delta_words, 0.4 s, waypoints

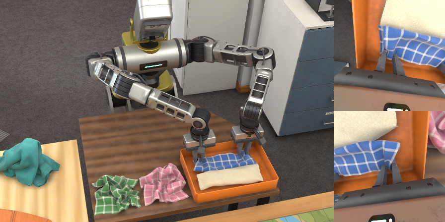R 150 1344 1218, 3 100 1, -97 3 -24, 15. L 323 1345 1257, -4 100 -1, -97 -4 -23, 19. Base. Camera 2164, 1 67 74, 100 -2 0

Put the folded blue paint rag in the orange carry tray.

R left 8 near 2 open 16 L right 7 down 1 away 1 tipaway 0 open 19 B500500500
